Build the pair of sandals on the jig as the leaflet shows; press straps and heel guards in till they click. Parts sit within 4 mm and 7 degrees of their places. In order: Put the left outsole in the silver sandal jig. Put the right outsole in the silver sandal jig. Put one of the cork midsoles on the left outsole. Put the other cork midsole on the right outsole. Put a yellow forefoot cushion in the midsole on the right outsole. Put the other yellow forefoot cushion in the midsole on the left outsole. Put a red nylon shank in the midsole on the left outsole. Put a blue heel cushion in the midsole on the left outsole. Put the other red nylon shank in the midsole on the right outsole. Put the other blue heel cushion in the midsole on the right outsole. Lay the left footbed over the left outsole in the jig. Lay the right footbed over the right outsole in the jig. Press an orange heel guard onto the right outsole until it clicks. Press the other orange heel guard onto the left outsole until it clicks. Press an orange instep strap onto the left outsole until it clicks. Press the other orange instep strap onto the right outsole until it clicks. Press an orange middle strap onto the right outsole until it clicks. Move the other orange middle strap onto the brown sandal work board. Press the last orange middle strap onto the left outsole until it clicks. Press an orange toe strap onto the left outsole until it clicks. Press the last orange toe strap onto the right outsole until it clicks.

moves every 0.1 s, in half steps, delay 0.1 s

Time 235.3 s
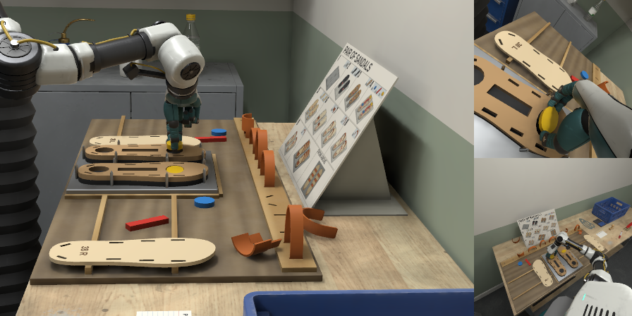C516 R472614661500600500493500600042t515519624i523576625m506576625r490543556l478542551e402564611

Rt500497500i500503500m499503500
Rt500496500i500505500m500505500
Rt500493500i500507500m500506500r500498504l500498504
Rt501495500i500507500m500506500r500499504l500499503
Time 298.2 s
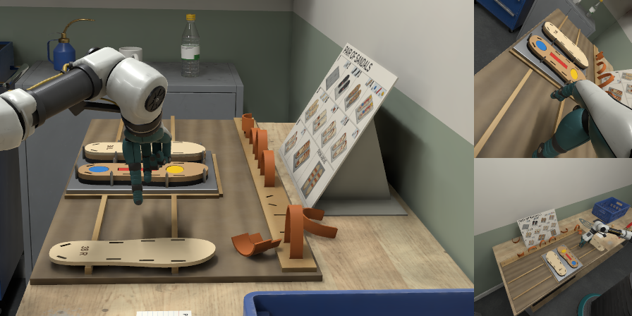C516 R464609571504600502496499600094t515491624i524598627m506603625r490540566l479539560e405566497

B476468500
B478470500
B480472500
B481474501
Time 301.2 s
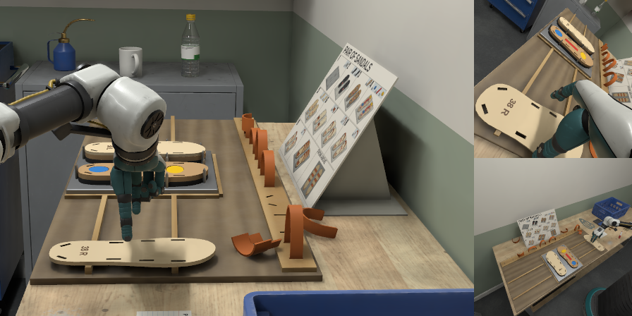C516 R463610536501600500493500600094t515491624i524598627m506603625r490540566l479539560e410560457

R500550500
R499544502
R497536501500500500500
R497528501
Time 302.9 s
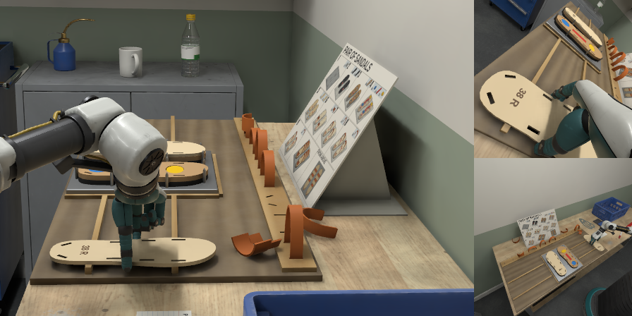C516 R463622536499600500494500600081t516501626i524596627m506598625r490540562l479539556e406570462

Rr500500497l500500498
hold
Rr500501497l500501498
R499498502
R501498503
Rt499529499r500501499l500501499
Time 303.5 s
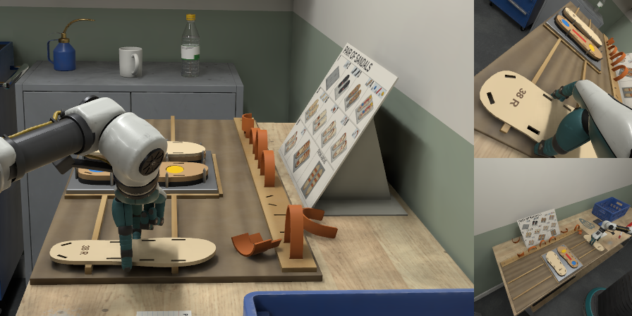C516 R463622536499600500494500600081t516501626i524596627m506598625r490540558l479540553e406570462

hold
hold
R498480504r499501499l500501499
R497462510
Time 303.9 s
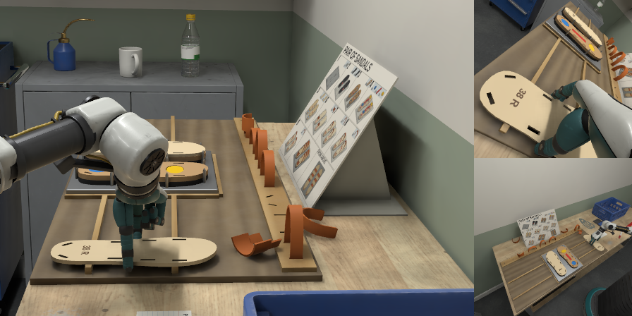C516 R464622536499600500494500600081t515501626i524596627m506598625r490541557l478541552e406571463

R497452539
R496456569r500501499
R493464599
R493470612
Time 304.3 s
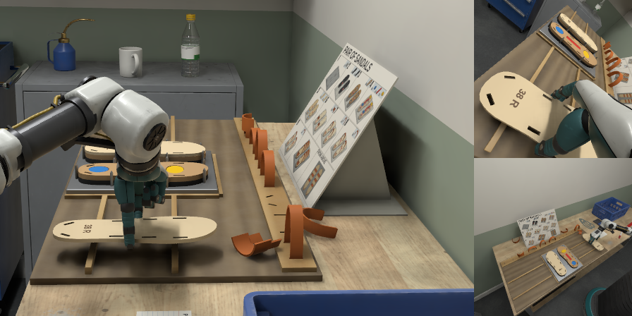C516 R463614544499600500493500600081t515501626i524596627m506598625r490542556l478542551e407572467

R493474621
R493476621
R493478621
R491480620
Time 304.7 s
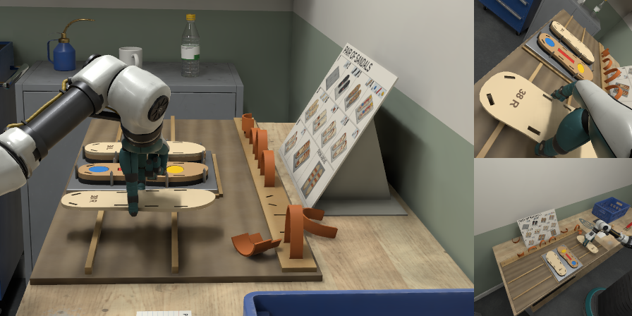C516 R462610566499600500494500600081t515501626i524596627m506598625r490543556l478542551e406585494

R491482620
R492484618
R491484620
R491486622
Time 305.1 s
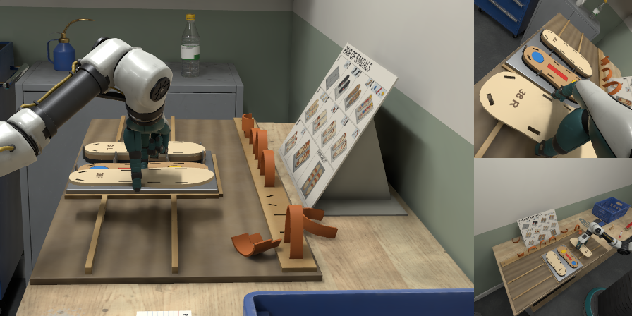C516 R461608589499600500494500600081t514501626i524596627m506598625r490543556l478542551e403585522

R491488620
R492492618t501529499m499481499
R491498616
R492504605
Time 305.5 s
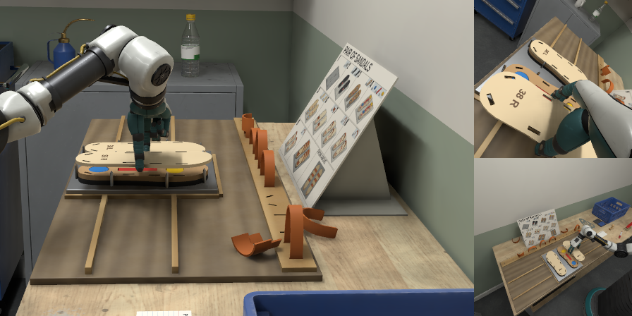C516 R460607613499600499493500600081t515501625i523596627m506598625r490543556l478542551e401577544

R493512579
R495518548
R498514519
hold
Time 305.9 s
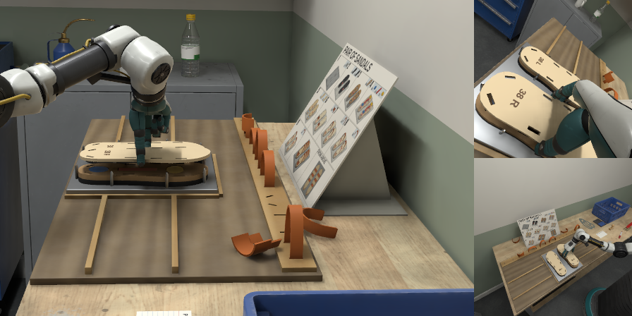C516 R459610627499600499493501600081t515501625i523596627m506598625r490543556l478542551e400567555

R498496499501500498500
hold
hold
R493510497499500502500
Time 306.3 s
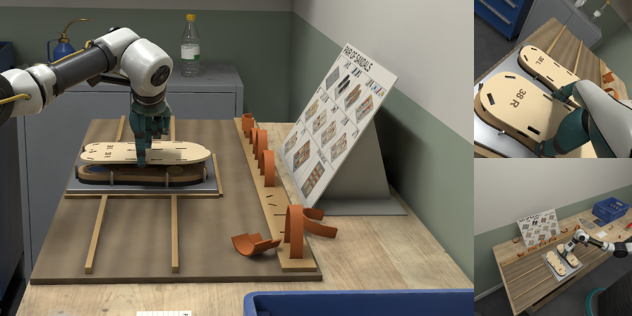C516 R459610627500600500493500600081t515501625i523596627m506598625r490543556l478542551e400567555

R490524493498500504500
R490532493
R495526497t501521500i500491501m500485499
R496514498t500507501i500497501m500495501
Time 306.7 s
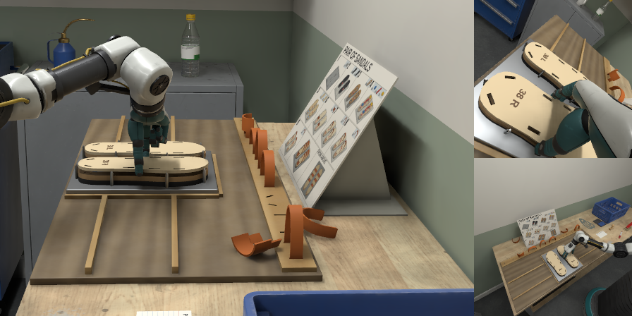C516 R458615626498600499493501600081t515501625i523596627m506598625r490543556l478542551e400568555

Rt500499500i500501500m500501500
Rt500499500i500503499m500503500
hold
hold
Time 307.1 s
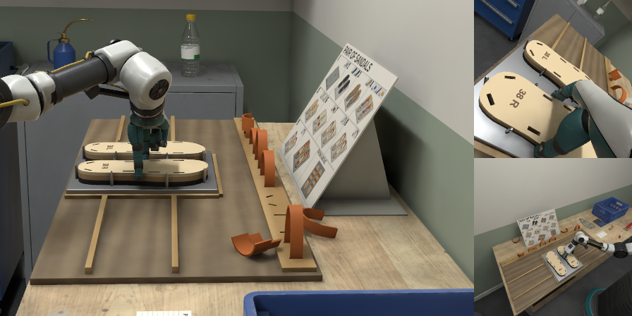C516 R458616626498600499493501600086t515498625i523598627m506600625r490543556l478542551e400568555

Ri500501500
hold
Rt500502501
hold
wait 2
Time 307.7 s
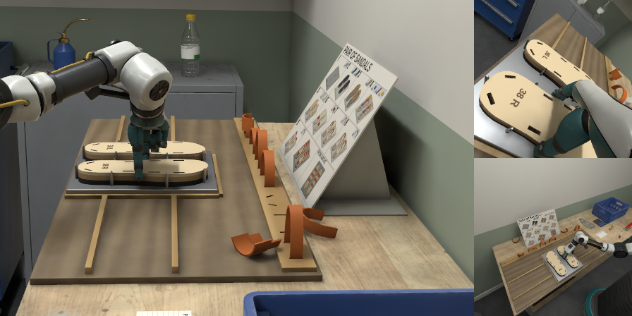C516 R458616626498600499493501600087t515498626i524599626m506600625r490543556l478542551e400568555

R496496500
hold
R496496500
Rt500502500
Ri499499500
hold
Rt500498500m500503500
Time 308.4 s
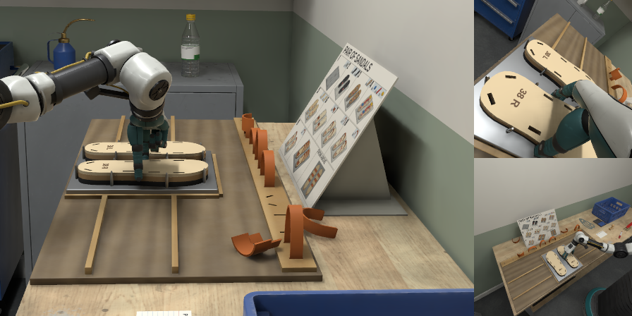C516 R457616626498600499493501600086t515498625i523599626m506600625r490543556l478542551e400569555

Rt500497500
Ri501500500
hold
hold
Rt500496499i500503499m500502500r500500503l501498502
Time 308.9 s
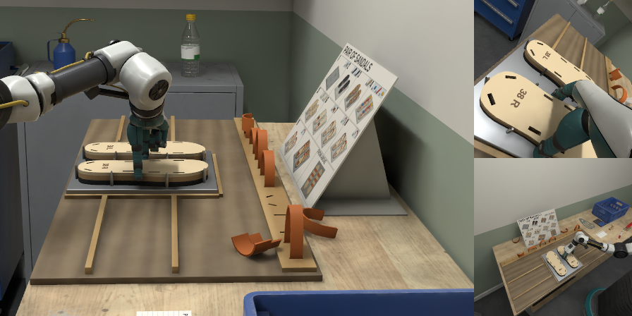C516 R457616626498600499493501600090t514496625i523599626m506603625r490543556l478542551e400569555

Rt500495499i500504499r500499504l500499502
Rt501495499i500505499r500498507l501498505
Rt501496499l500499503
Rr500500504l501498504
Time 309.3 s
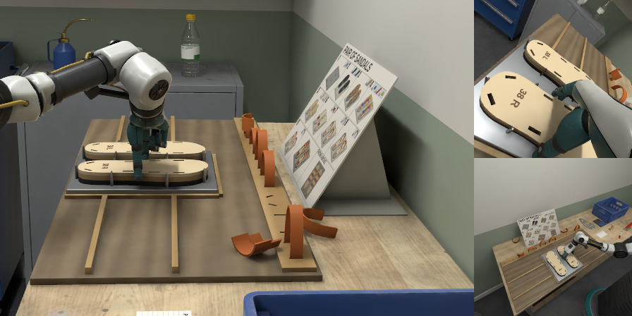C516 R457616626498600499493501600096t515491624i524604625m506605625r490541561l478540555e400568555

Ri500501500m501500500r500500502l501499503
Rr500500502
Rr500500502l500500502
Rr500500502
hold
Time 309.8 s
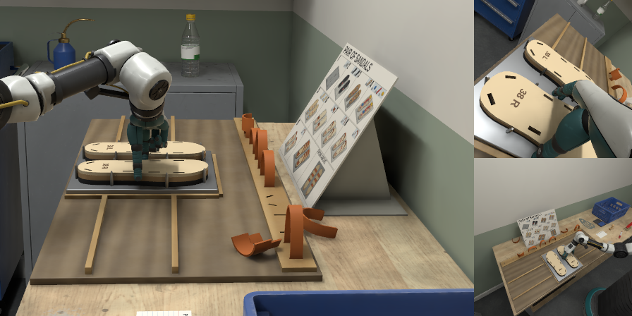C516 R457616626498600499493501600096t515489623i524604625m507605625r490541565l479539559e400568555

hold
R496474500
R496450500
R497436501
R497442501
